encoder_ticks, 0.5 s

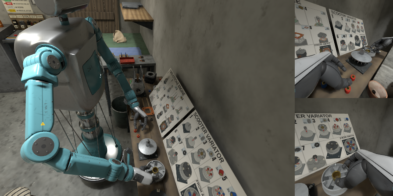R joints 25 61 -62 76 122 7 9, 492 -403 65, 41 58 -71, 81 -58 0, 23, tips 15 20 125, 16 73 125, 7 43 74. L joints 27 9 -67 73 12 -20 78, 399 -127 44, -11 -73 -68, -99 15 0, 16, tips 15 -25 125, 16 -68 125, 6 -44 74. Torso joints 445. Base. Camera 445 -732 836, -1 75 -66, 100 6 6
2330,2743,1343,2913,3434,2132,2147,23,15,20,125,16,73,125,7,43,74,2353,2146,1280,2880,2188,1818,2933,16,15,-25,125,16,-68,125,6,-44,74,445,0,0,2048

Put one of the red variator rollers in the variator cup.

2336,2676,1360,2845,3401,2120,2145,22,16,20,125,16,73,125,7,44,73,2348,2054,1289,2731,2160,1885,2919,15,15,-25,124,15,-68,125,6,-43,74,445,0,0,2048
